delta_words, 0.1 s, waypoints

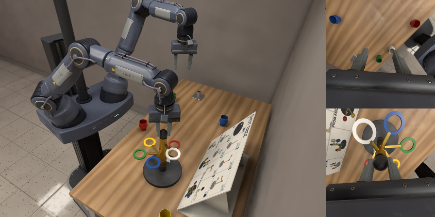R 14 572 589, 0 100 1, -100 0 -8, 29. L 101 458 920, 0 100 0, -100 0 -7, 54. Base. Camera 816, 1 61 79, 100 -2 0

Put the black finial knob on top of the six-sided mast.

R right 1 down 3 tipaway 0 close 8 L right 0 tipaway 0 B500500500
